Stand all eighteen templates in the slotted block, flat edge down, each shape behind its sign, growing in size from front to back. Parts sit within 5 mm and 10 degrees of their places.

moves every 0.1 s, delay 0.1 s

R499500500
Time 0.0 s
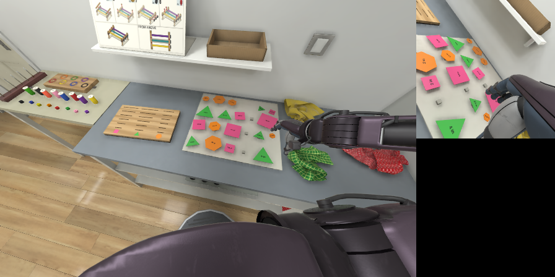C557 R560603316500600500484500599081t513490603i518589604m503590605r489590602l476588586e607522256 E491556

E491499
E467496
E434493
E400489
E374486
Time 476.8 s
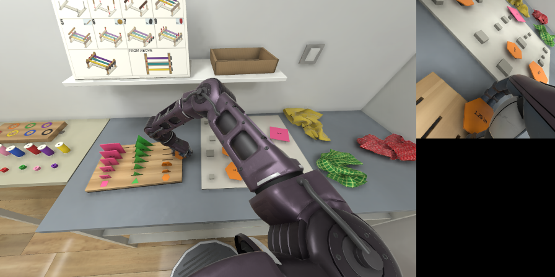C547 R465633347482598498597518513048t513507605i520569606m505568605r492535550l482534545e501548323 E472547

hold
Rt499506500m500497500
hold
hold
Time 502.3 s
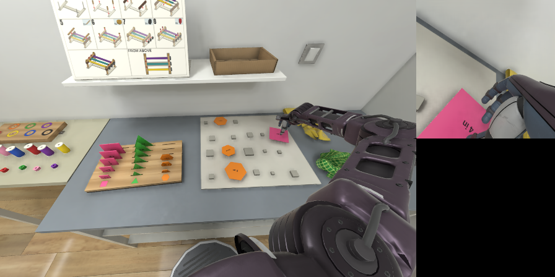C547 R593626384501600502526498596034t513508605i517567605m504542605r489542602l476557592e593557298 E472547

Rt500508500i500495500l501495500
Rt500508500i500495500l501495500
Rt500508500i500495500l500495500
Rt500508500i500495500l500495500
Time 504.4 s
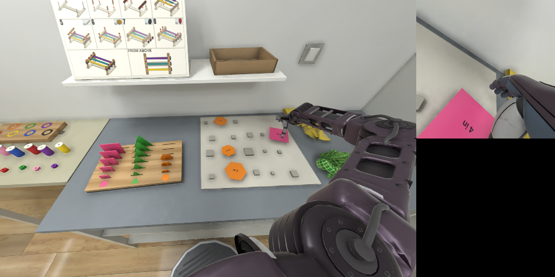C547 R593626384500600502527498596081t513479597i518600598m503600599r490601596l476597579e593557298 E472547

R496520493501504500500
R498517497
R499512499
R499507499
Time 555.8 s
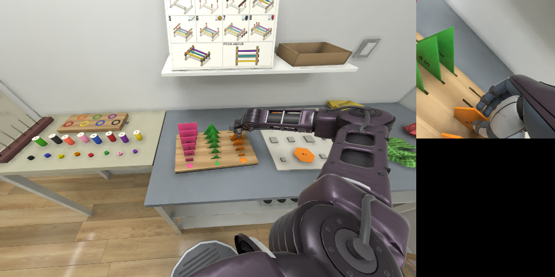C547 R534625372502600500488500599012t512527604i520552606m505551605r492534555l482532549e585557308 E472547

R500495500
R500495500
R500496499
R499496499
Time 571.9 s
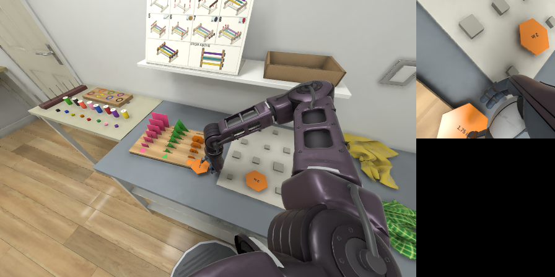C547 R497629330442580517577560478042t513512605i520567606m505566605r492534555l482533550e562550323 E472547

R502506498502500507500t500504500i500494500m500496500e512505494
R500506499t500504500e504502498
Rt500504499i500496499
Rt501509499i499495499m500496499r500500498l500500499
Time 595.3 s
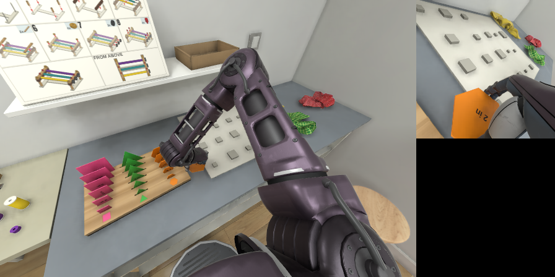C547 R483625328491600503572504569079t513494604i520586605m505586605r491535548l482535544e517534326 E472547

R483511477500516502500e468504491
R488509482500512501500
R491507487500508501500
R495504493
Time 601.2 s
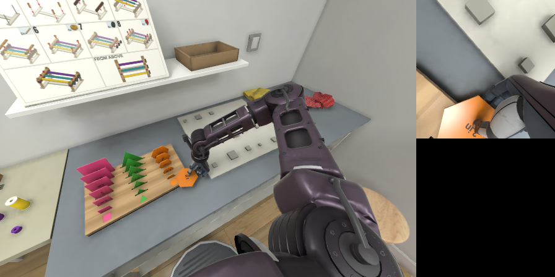C547 R480635322443574464562567540013t513527603i520552604m505553604r492534554l482533549e548553328 E472547

Ri500497501m500497501
Ri500497501m500496501
Ri500495500m500495500
Ri500494500m500495500
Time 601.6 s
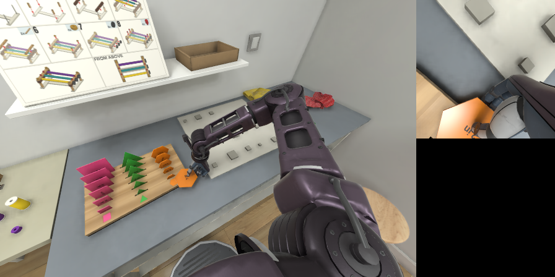C547 R480635322443574464562567540015t513523604i520551606m505551605r492534555l482533550e548553328 E472547

Ri500493500m500495500
Ri500494499m500495500
Rt501504500i500497499m500499500
Rt501512498i499496498m500498498r500500499l501500499
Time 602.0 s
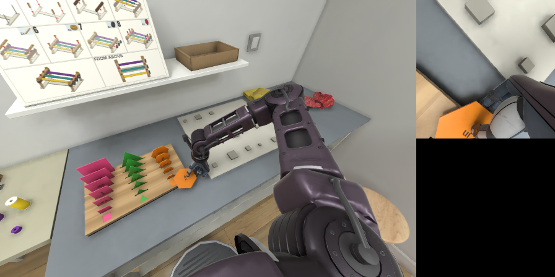C547 R480635322443574464562567540011t512521604i520545606m505545606r492534555l482533550e548553328 E472547

Rt502518495i498495497m500496496r500500497l501500498
Rt502518494i498493496m500494496
R500499499t502517495i498491497l501500498
R500498499r500500498l501500498
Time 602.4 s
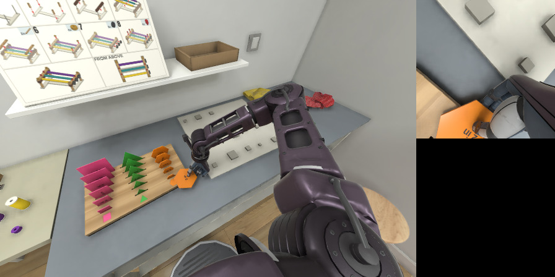C547 R480635322443574464562568540005t512526604i520544605m506543604r492534553l482533548e548553328 E472547

R500496500m499495498r500500498
R500495500r500500498l500500498
R500493499
R500492499t503515495r500500498l500500498
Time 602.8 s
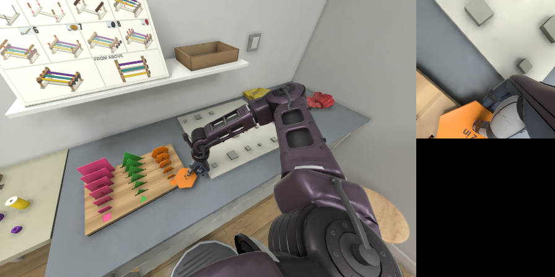C547 R480633322443574463562568539004t512526604i520543605m505542604r492533551l483533546e549552328 E472547

R499491499
R498491499
R497490498t503515495i498493497m499494498r499501499l500501499
R497490497
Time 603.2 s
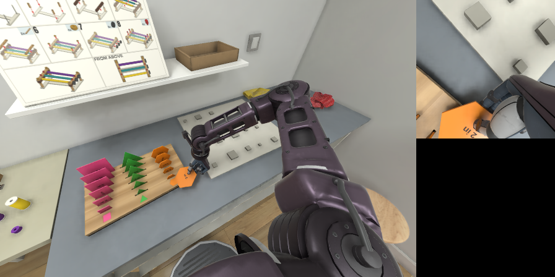C547 R480630322443574464562567539001t512528603i519541605m505542604r492533549l483533544e550551327 E472547

R496488497
R496486497
R495481497t501513496i498493498m500494497r500501499l500501499
R495478496
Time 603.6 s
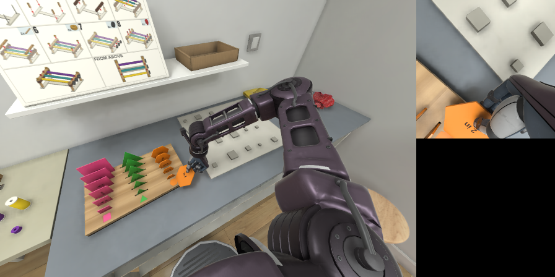C547 R479625321443574464562567540000t513530603i519541605m504541604r491534548l482534544e549548327 E472547

R496484497
R498493498t501515495i498491496m500493497r500501499
hold
hold
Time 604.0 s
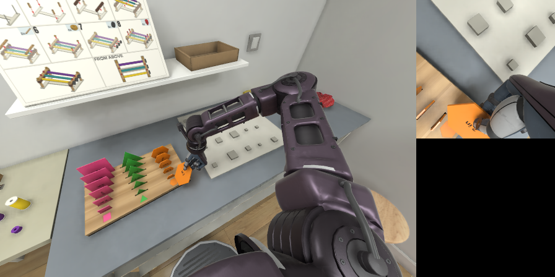C547 R478619320443574464562567540000t513529604i518540605m505540604r492535547l482535543e549545327 E472547

Ri499493497m498494497r500501500
hold
R499499499t500515495i499494498m498495497
R497495501501498499500t500512496i499495498
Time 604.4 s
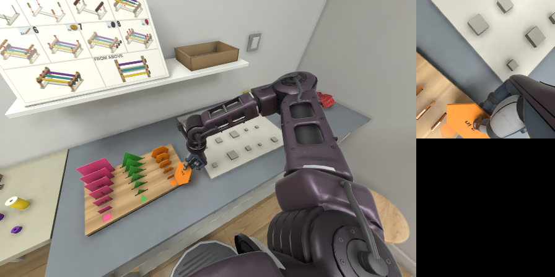C547 R478619320443574464562567540000t513529604i519540605m506540605r492536547l482535543e549545327 E472547

R495491504501496498500t500511496i499495498m499496497
R490487509502493497500t500510497i500497499m499497498
R485485513504489496500t500510497i500498500
R480485518505485495500t500509497i500499500m500497499
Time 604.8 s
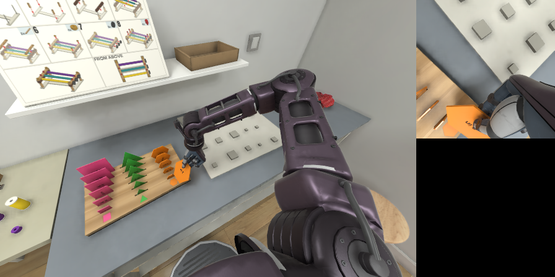C547 R476617322447576462562565544000t513529604i520539605m505540604r492536547l482535543e547544327 E472547

R478486521506483494500e469486501
R477487522507482493500e465482499
R477487521508482494500e465481497
R477487520508482495500t500507498
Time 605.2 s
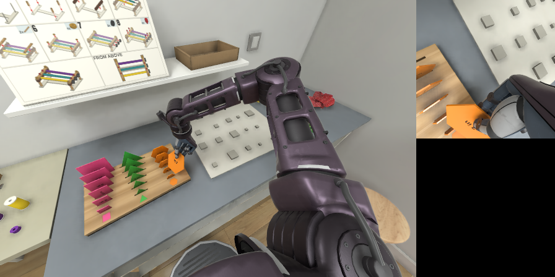C547 R469610330462582458555557561000t512529604i521541605m505541605r492536547l482535543e535537328 E472547

R477488520508482495500e470489496
R478489519508481495500e470487494
R478489518509481496500r500500501l500500501
R479489517510482497500
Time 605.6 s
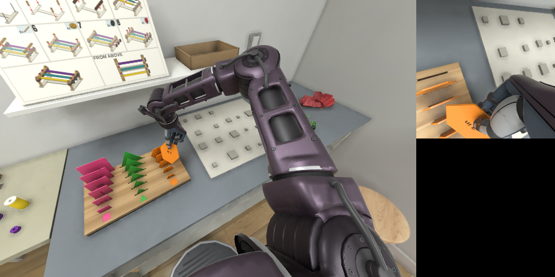C547 R460606339479589459541546579000t512529604i521541605m506541605r492536547l482535543e522532326 E472547

R480489516510482498500
R481490515509482498500
R481491513509482499500
R481492512508481499500
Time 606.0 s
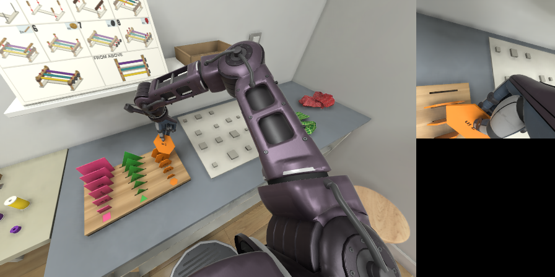C547 R453602346492594467520534592000t512529604i521541605m506541605r492536548l482535544e515531324 E472547

R481493512506480500500
R482496511504480500500
R482498511502480501500
R483501510501480501500
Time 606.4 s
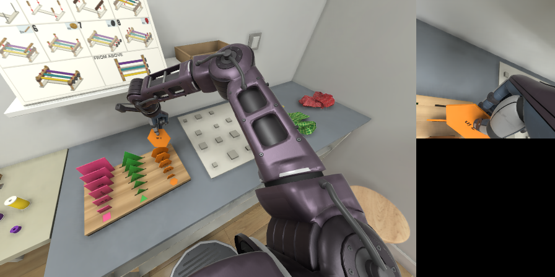C547 R446600352501597474495526596000t512529604i521541605m506541605r492536548l482535544e510532324 E472547

R483505510500480501500
R484513508500480500500
R484520507500479500500
R486527506501481501500
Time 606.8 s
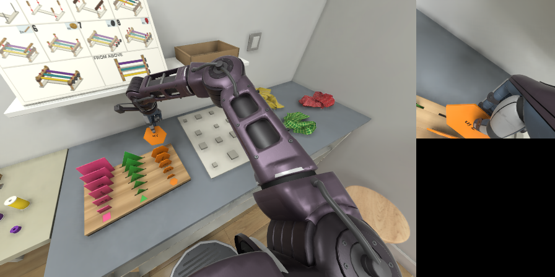C547 R439602356508597475468526591000t512529604i521541605m506541605r492536548l482535544e507538324 E472547

R488530506501484501500
R491527504500488501500
R494519502500492500500
R497511500
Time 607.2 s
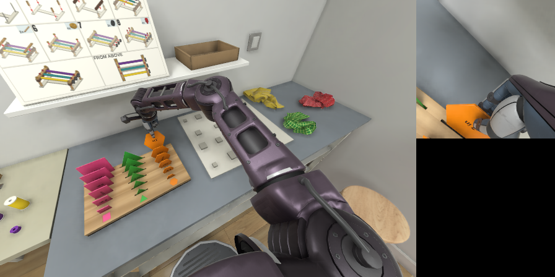C547 R435613359512597478448526582000t512529604i521541605m506541605r492536548l482535544e502548324 E472547

hold
hold
Rt501508498m499496498
hold
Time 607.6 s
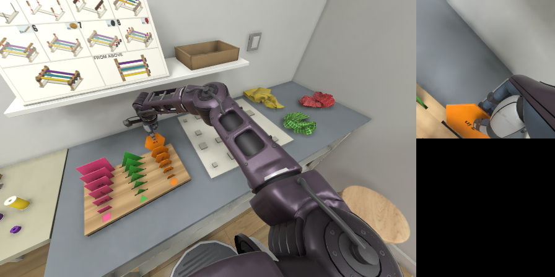C547 R434616359513597478445525580000t512529604i521541605m506541605r492536548l482535544e501551324 E472547

R500500498500502499500
R501503497501505497500
R501504497501505496500
R500504498
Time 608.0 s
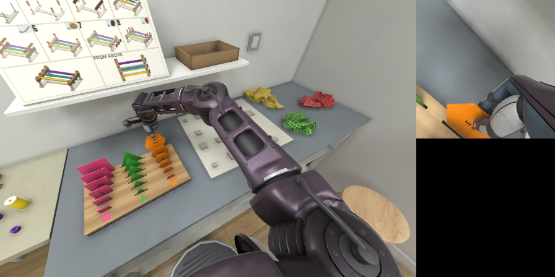C547 R434617359514597478448526581000t513529604i521541605m505541605r492536548l482535544e500550323 E472547

R499503499
R499503499
R501501498503500502500
R503499494509500505500
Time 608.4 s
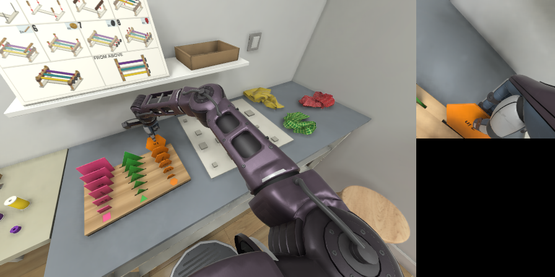C547 R434618359516596478451527583000t513529604i521541605m505541605r492536548l482535544e499551323 E472547

R506498490513500508500
R507499487514500509500
R507501487514500509500
R506503488514500508500e518499505
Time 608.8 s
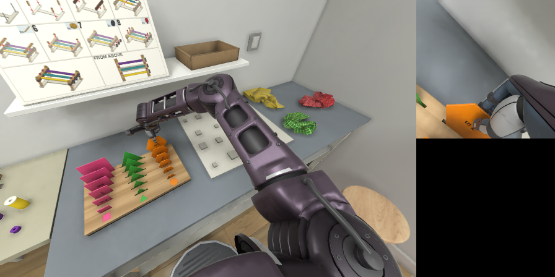C547 R436618356507600493449510585000t513529604i521541605m505541605r492536548l482535544e506546325 E472547

R504503490511500507500e514507505
R502503494e510510504
R500502498e502504501
hold
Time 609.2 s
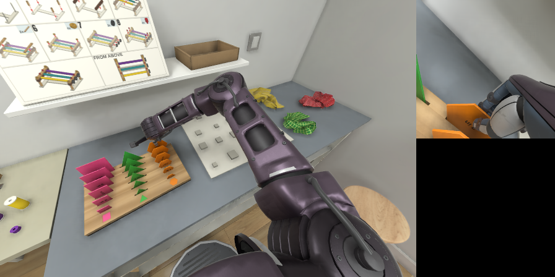C547 R437620353498600507449492586000t513529604i521541605m505541605r492536548l482535544e511547327 E472547

hold
hold
hold
Rt500504499i499498500m500498499
Rt499500500i500499500m500499500
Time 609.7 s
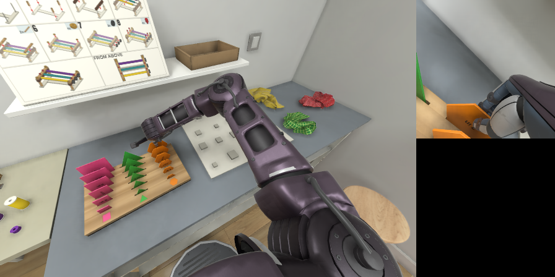C547 R437620354498600507449493586000t513529604i521541605m505541605r492536548l482535544e511547327 E472547

Rt500498500i500502501m500502500
Rt500496500i501505501m500505500
Rt500494500i500512500m500511500r500500501l500500501
Rt500496500i500512501r500498503l500499503
